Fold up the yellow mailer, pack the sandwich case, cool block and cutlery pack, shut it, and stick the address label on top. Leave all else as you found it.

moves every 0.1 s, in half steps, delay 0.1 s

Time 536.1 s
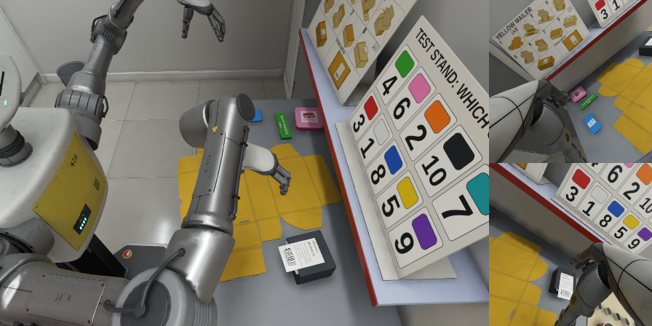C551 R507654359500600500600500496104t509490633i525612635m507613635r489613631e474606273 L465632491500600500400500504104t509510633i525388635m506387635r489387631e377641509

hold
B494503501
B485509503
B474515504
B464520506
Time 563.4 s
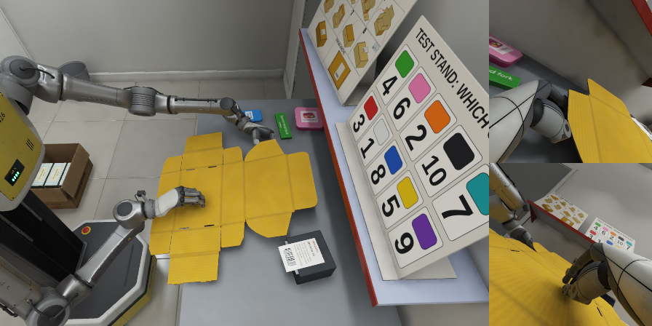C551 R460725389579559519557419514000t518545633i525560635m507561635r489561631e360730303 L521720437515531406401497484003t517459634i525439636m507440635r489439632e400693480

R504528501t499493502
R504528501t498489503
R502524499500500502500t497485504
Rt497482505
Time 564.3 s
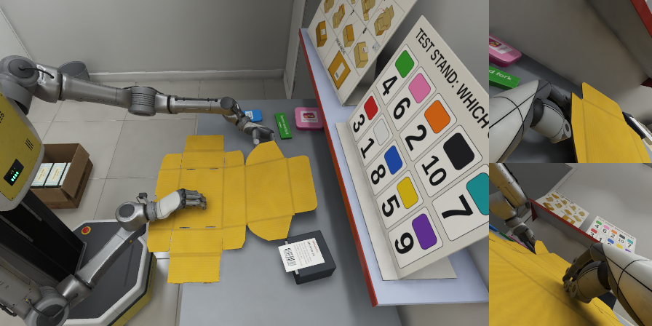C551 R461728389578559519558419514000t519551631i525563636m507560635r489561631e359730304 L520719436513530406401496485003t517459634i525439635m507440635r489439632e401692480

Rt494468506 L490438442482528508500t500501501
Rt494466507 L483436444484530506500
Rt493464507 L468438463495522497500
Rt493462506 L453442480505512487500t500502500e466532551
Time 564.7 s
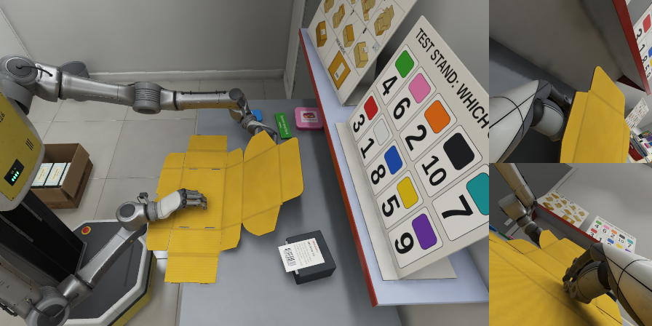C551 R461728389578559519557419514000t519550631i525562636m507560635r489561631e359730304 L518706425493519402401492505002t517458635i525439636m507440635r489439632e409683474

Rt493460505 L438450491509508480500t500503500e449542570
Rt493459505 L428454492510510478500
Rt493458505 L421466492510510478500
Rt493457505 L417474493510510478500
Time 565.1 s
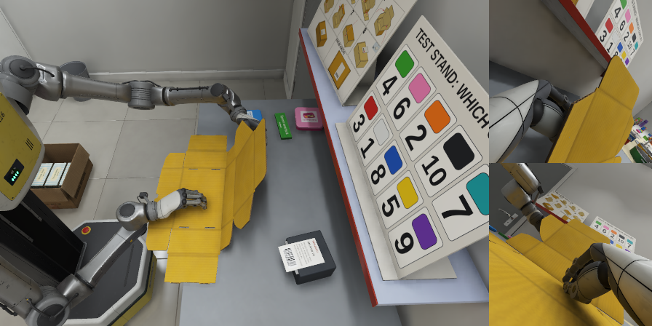C551 R461728389578559519557419514000t519549631i525561636m507560635r489561631e359730304 L504696423490528404401506512003t517459634i525439636m507440635r489439632e399691487

L415482493510510478500
L415492493510512478500
L418502492509512480500
L418512492509512480500
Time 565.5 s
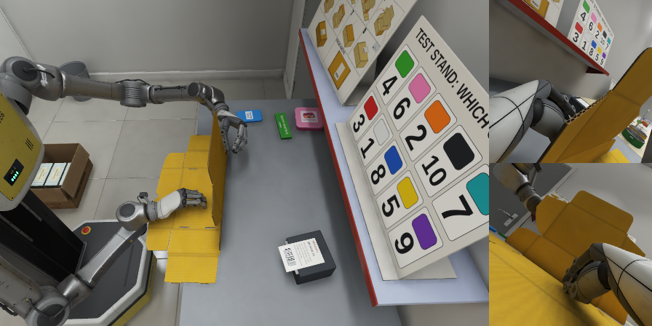C551 R461728389579559519557419514000t519549631i525561636m507560635r489561631e359730304 L484694422488539408405522522003t517460634i525439636m507440635r489439632e383699500

L420520490509514480500
L426526490509514480500
L441528489509510482500
L453528490508508485500
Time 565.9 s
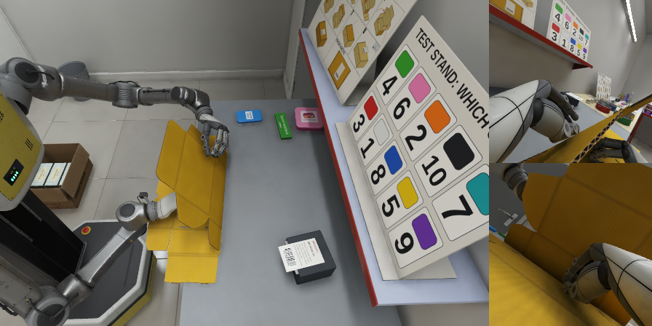C551 R461728389579559519557419514000t519549631i525561636m507560635r489561631e359730304 L468699420487547413411534531004t517460634i525439636m507440635r489439632e373705504

L465526493507508489500
L473524493506506491500
L483516496506504493500
hold
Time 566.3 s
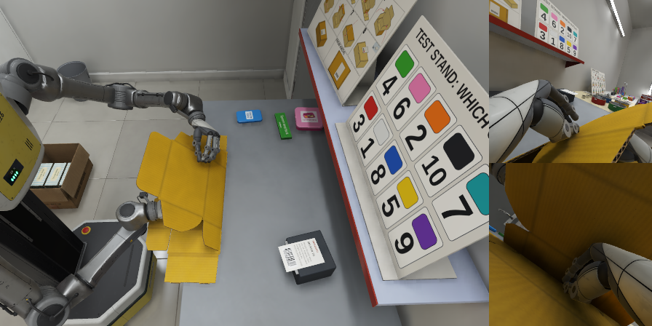C551 R461728389579559519557419514000t519549631i525561636m507559635r489561631e359730304 L462704419488552416415538536002t517458634i525439636m507440635r489439632e369707505

Rt496479505i500498499
Rt498493503i499496499m500499500
Rt499497501i499495498 L502498499500500502500t499505501
Rt498488504i500499500m500501500 L527484501494498507500t499504501
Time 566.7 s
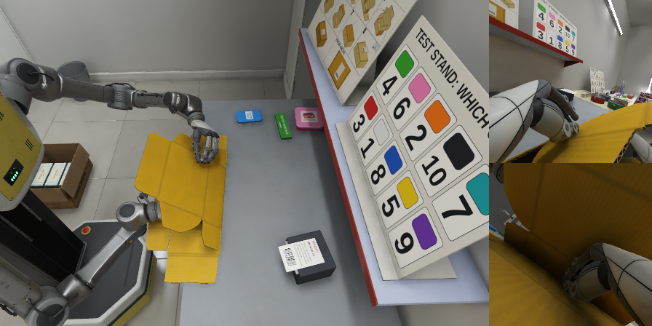C551 R461729389578559519557419514000t519553630i525562636m507559635r489561631e359730304 L462704419487553416416539537002t517458634i525439636m507440635r489439632e369707505

Rt497484505 L557466504490496516500
Rt496481506 L564466506491494518500e555468487
Rt496478506 L538480504
Rt495476506 L510494501
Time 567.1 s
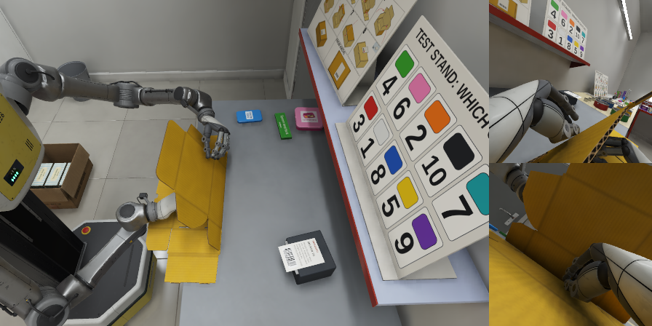C551 R461729389578559519558420514000t519553630i526563636m507560635r489561631e359730304 L473698420484546413411532533005t517461635i525440636m507440635r489439632e378702503

Rt495473507i499497499 L498498500500498500500t500500501
Rt495471507
Rt494469507 L498500500t500499500
Rt494467506
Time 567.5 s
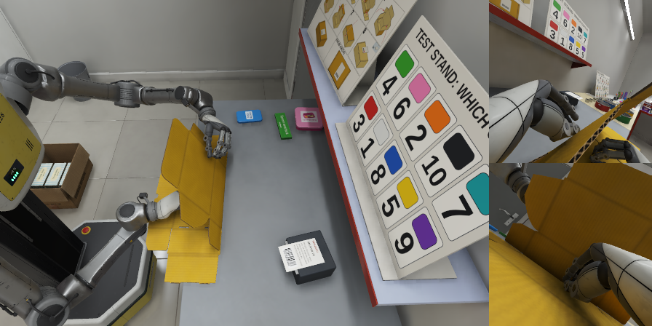C551 R461728389578559519558419514000t519552631i525563636m507560635r489561631e359730304 L473698420485546413411532532005t517461636i525440635m507440635r489439632e378702503

R500500500500500500500t494465506 Lt500499499
Rt493463506 L500498500
Rt494464505
Rt494466504 L499498498
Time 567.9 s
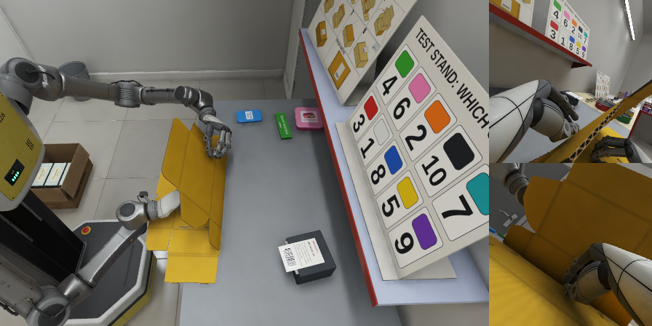C551 R462727390579559519557419514000t518545633i525561635m507560635r489561631e360730304 L473698420485546413411532532003t517459634i525440635m507440635r489439632e378702503

Rt494465504
R495522495 L511496499499498504500t500501500
R493536494497500505500t494465504 L535490499496492509500
R493542494t494463504 L560488501494486515500
Rt493458504 L576492503493480519500t500501500
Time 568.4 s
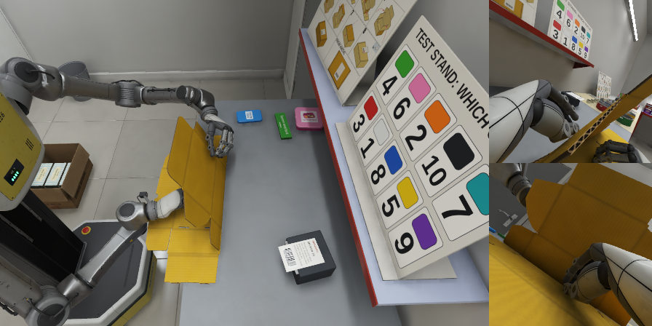C551 R461728389578559519558419514000t519551632i525562636m507560635r489561631e359730304 L478697420486544411408528528003t517459634i525440636m507440635r489439632e382700500

Rt492455505 L586500503495474519500
L588510502495472521500
L581518500495474521500
L574526500495476519500
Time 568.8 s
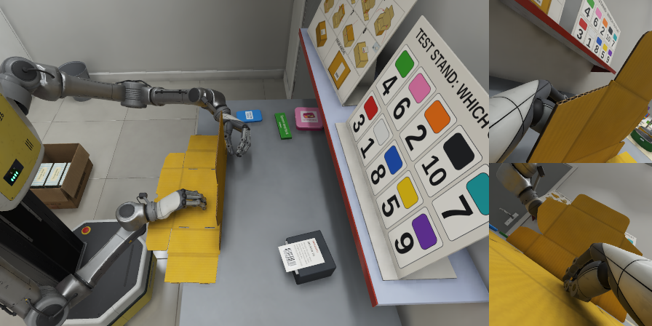C551 R461729389578560519558420514000t519553631i525563636m507561635r489561631e359730304 L494697421494538408402516513004t517460634i525440636m507440635r489439632e389697495

L568532501494478517500
R499528498 L560536501494480517500
L551540501494482515500
L545540501494484515500t500499500
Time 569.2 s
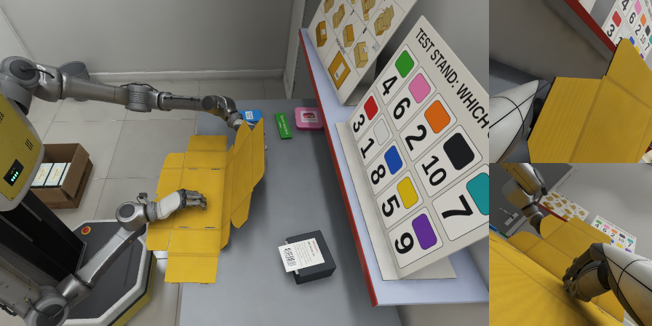C551 R461729389578560519558420514000t519553631i525563636m507561635r489561631e359730304 L509703421502533406400502498004t517460634i525440635m507440635r489439632e396695487

L540538506495488513500
L533536517493492511500
L523526541496494509500
L512514575
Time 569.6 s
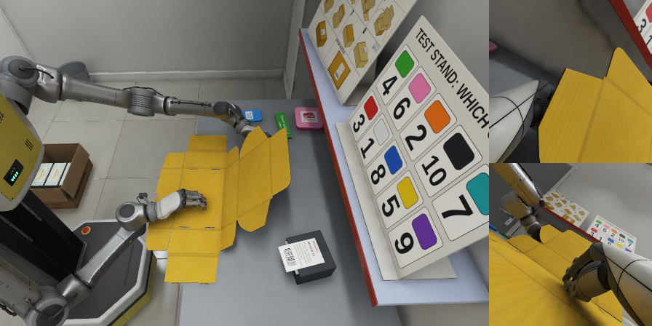C551 R461729389578560519558420514000t519553631i525563636m507561635r489561631e359730304 L517711423507528404401492490003t517459634i525440635m507440635r489439632e401693479

L506504600
L502500608
L498498597504500499500
L491496584511502497500
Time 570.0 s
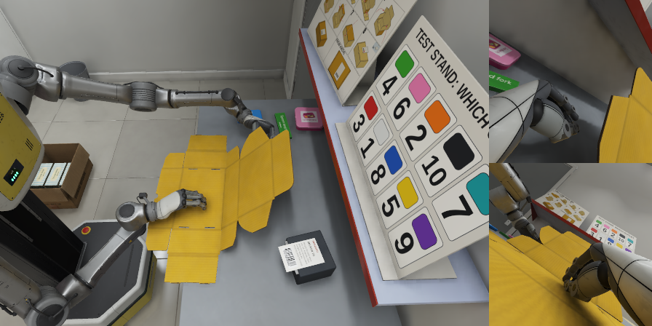C551 R461729389578560519558420514000t519553631i525563636m507561635r489561631e359730304 L519713442508528404401490489003t517459634i525440636m507440635r489439632e402688483

R499514498 L481494559525506492500
R501488496 L471492532545510487500e469498558
R504472493492492506500e526482478 L462490511556512483500
R505472489484478515500e552456443 L454490501558512484500
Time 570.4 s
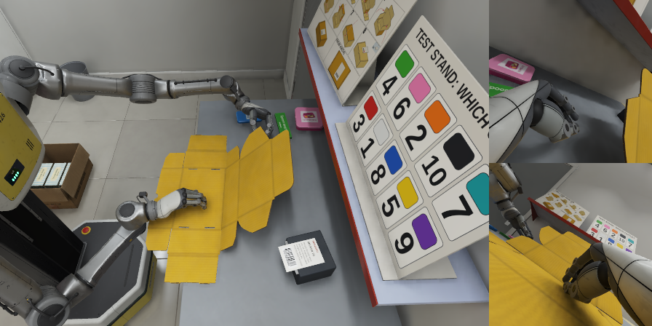C551 R461727390577560519559420514000t518545633i525561636m507561635r489561631e359730304 L516713456507545411400498491003t517459634i525440635m507440635r489439632e399686493

R509480488478464523500e581424415 L453490496558512484500
R511488488472454528500t497481500e604388398 L455492497558514482500
R513492489469450531500t498488500e618354400 L455494497558514484500
R513492489469448531500t499495500e618328416 L455496499556514483500
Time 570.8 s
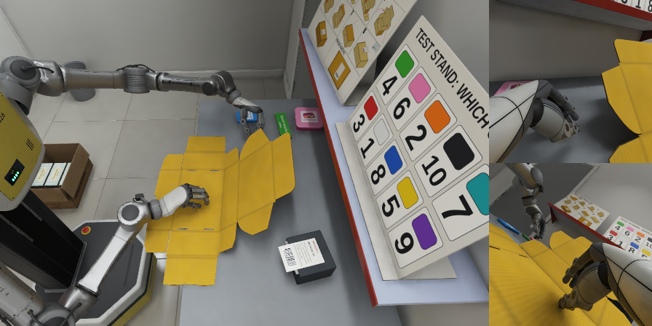C551 R463722389562574526562433540024t513521637i525561635m507560635r489561631e375715288 L506713458508578438401512503003t517459634i525440635m507440635r489439632e390684506

R513488491469448531500t500502500 L455498499556514483500
R513486491469450531500t502512500 L455498497558514484500
R511484488477462527500t504521498 L464498497545510487500
R507488489t503519498 L482500499
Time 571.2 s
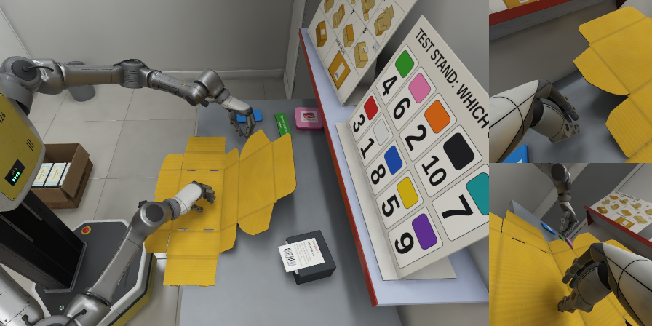C551 R465721388534590526553459574024t513520637i525561635m507560635r489561631e399677276 L497713459515596476404520519003t517459634i525440635m507440635r489439632e385682512

R500494494497494505500t502513498 L494500500504502499500
R497500497
L499498498
R502496500495492505500 L494504499504500499500
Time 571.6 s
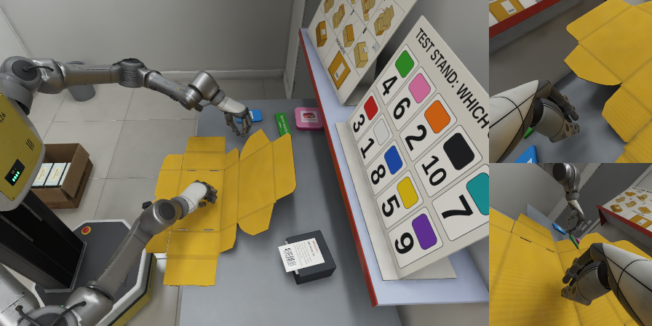C551 R466720386526594524549466580004t517540635i525561635m507560635r489561631e404665275 L495713459517597485405521523003t517459634i525440635m507440635r489439632e384683513

R506488501488478514500e543400527 L484512500511502497500
R510482502482468520500e559344554 L477518500516504496500
R507482504482468520500e558324579 L479522501513504497500e498506500
R517484498484480513500e541366576 L485524500507502498500e495516495
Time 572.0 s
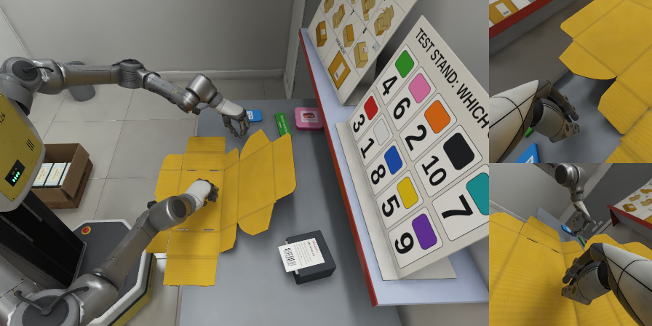C551 R467719387515597520539476589004t517540635i525561635m507560635r489561631e411647281 L493716460519598491406521526003t517459634i525440636m507440635r489439632e382684514

R516488494487486509500e516474533 L490524499
R501492494488482514500e507530512 L493520496
R493496496488478515500e512538519 L493520496
R496494499489482512500e511528521 L492524498
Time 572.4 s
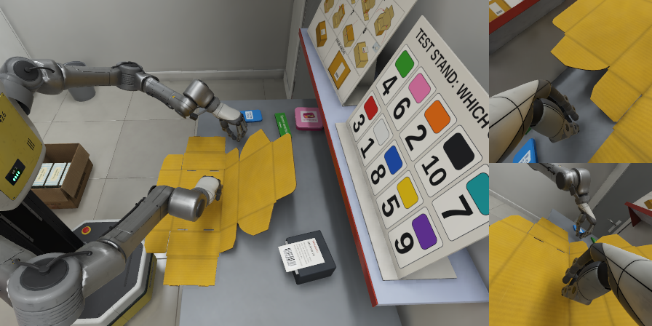C551 R469717386504599512527488595004t517540635i525560635m507560635r489561631e416635289 L491721460520598494406521528003t517459634i525440636m507440635r489439632e380687514

L489528501
L485526500
R498498500500500500500 L478514498
L474502497
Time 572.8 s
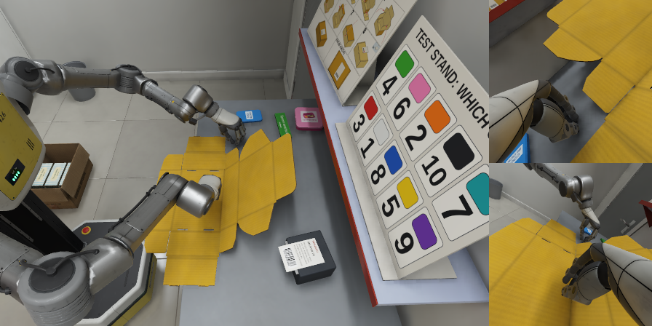C551 R469716386498600507520493598004t517540635i525560635m507560635r489561631e417638291 L489727460520598494406521528002t517458634i525440635m507440635r489439632e378690513

L471500499t500502501
L471500501t499503501
L471500501t499504501
L475494500t499504501
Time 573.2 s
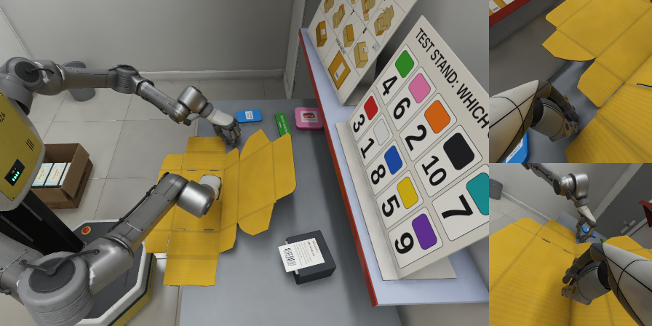C551 R469716386498600507520493598004t517540635i525560635m507560635r489561631e417638291 L483727460521598494406521527001t517457634i525440635m507440635r489439632e373691516

L484476498t499505501
L484456500498500501500
L470442503489498501500t500500499
L451446504475496502500t500498500
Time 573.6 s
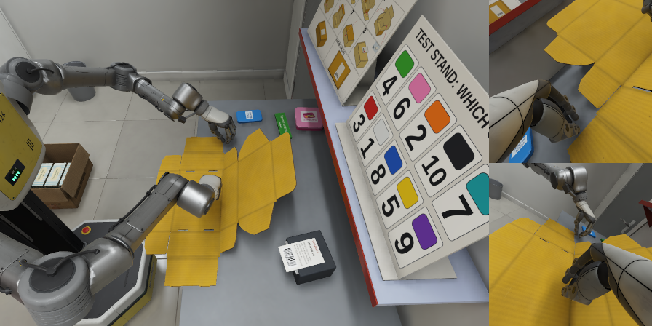C551 R469716386498600507520493598004t517540635i525560635m507560635r489561631e417638291 L480723460520598493406521527005t517461635i525440636m507440635r489439632e372689518

L438468509458492502500
R496498499 L431486511446490501500t500499500
L429496511440488501500
L429498511440488501500
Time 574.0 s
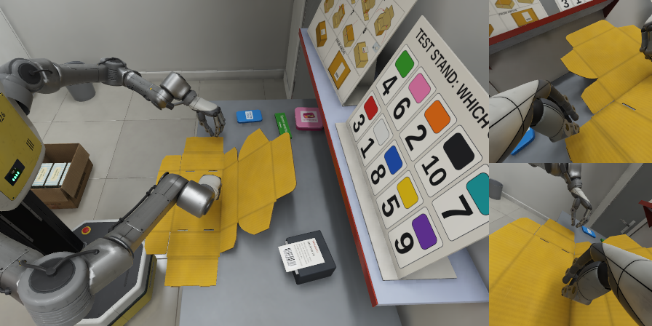C551 R469716386498600507520493598004t517540635i525560635m507560635r489561631e417638291 L468715461521592468405527516004t517460635i525440635m507440635r489439632e358690526

L429500511440488501500
L430502509440488501500
L428502509440488501500
L428502507440490501500
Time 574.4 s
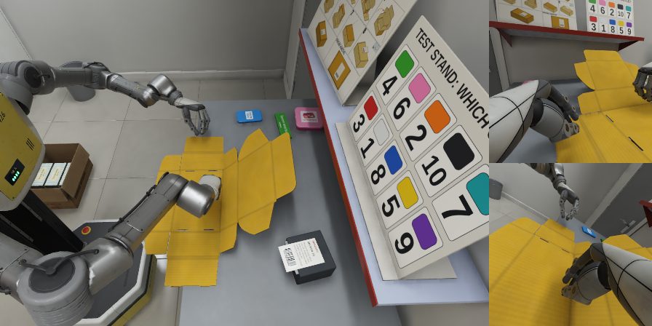C551 R469716386498600507520493598004t517540635i525560635m507560635r489561631e417639291 L453714462524570433404528494003t517459634i525440635m507440635r489439632e335698528

L429502505440490499500
L429504505438488501500
L427504504438488501500
L439502503448490501500
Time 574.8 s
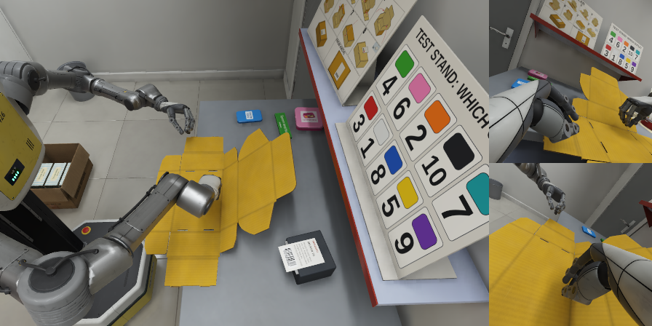C551 R469716386498600507520493598004t517540635i525560635m507560635r489561631e417639291 L438713463531535412405521475003t517460634i525440636m507440635r489439632e314700527

L467502502473494501500
hold
hold
hold
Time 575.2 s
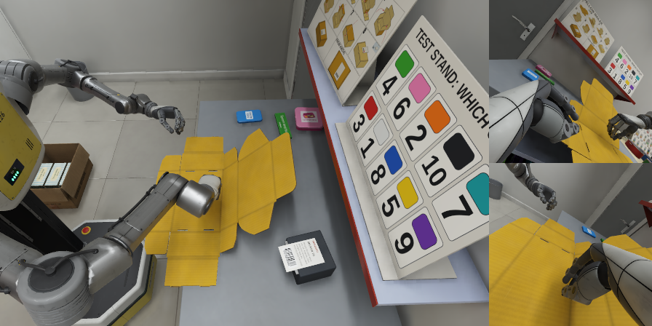C551 R469716386498600507520493598004t517540635i525560635m507560635r489561631e417639291 L430713463535514408407514467003t517460634i525440635m507440635r489439632e308695530

hold
hold
R497498497
hold
hold
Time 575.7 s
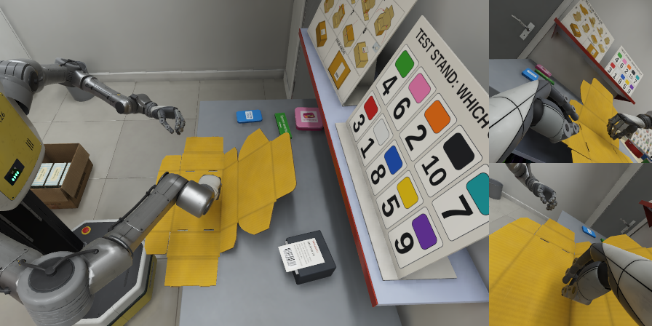C551 R469716386498600507520493598004t517540635i525560635m507560635r489561631e417639291 L430713463535514407407514467003t517460634i525440635m507440635r489439632e308694530

R493520494494498500500t500499500i500501500m500501500r500501500 L475530485494494500500
R492540492489496501500t499496499i500504500m500504500r500505500 L455566474487486501500
R492542492489494503500t499493499i500508500m500508500r500508500 L463586476487486501500e472546462
R494536492491496502500t499492500i500508500m500508500r500508500 L481592485490492499500e524506502
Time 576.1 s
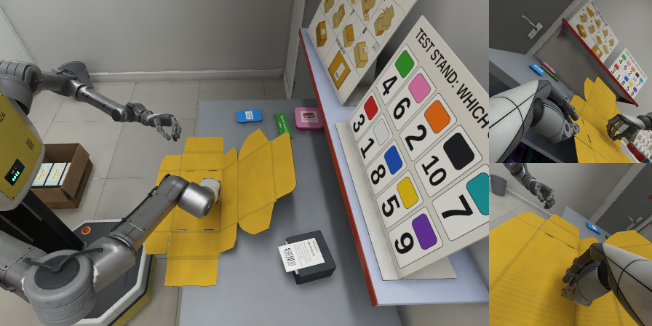C551 R468722384497600502518498598008t517538634i525563635m507563635r489564631e418640292 L425722460541509409409511460003t517460634i525440635m507440635r489439632e301701524

R497530495494498500500 L494596492492496500500e545502509
R498522500 L495590486494498500500e541518494
R498514500 L496562460496500499500e527536476
R497516495m500501501 L497532431498502500500e512548460
